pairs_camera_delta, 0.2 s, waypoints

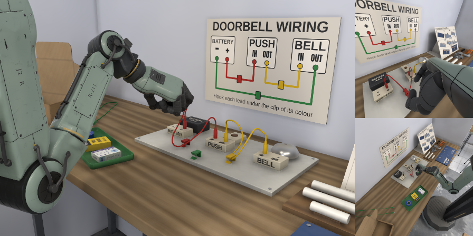R -19 -23 913, 10 65 75, 99 4 -17, 13, tips 22 34 128, 23 79 130, 8 52 89, -14 48 79. Camera 377, 0 -96 -29

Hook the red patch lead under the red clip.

position x=+0 y=+31 z=+14 rotation rx=+4.8 ry=+11.0 rz=+1.4 grip=-1 thumb thumb_x=+0 thumb_y=+0 thumb_z=+0 index index_x=+0 index_y=+0 index_z=+0 ring ring_x=+1 ring_y=+0 ring_z=+0
